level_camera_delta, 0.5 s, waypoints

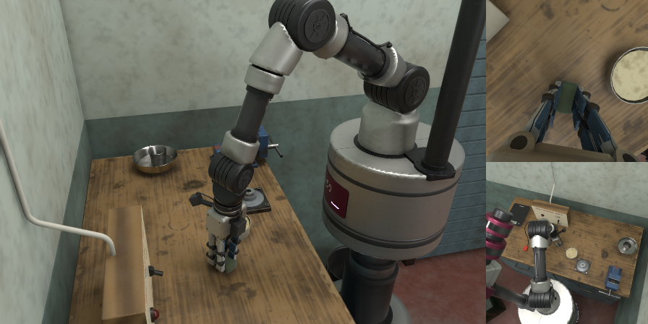R -52 726 792, -10 99 9, 65 0 76, 28. Camera 754, 0 50 86, 100 0 0

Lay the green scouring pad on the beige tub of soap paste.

R501435513500494500498
